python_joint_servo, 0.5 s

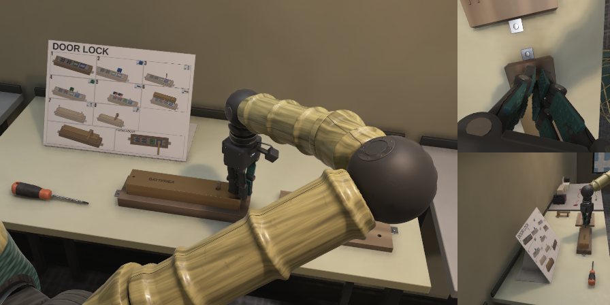R joints 146 52 29 117 -67 -68 153, 636 -346 85, 0 -2 -100, -94 35 0, 8. Torso joints 519. Base. Camera -261 -536 910, 76 19 -62, 28 -96 5
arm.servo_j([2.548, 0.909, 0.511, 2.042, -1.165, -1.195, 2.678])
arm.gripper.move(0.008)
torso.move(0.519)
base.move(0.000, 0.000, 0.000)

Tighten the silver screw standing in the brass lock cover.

arm.servo_j([2.565, 0.896, 0.487, 2.046, -1.148, -1.181, 2.862])
arm.gripper.move(0.023)
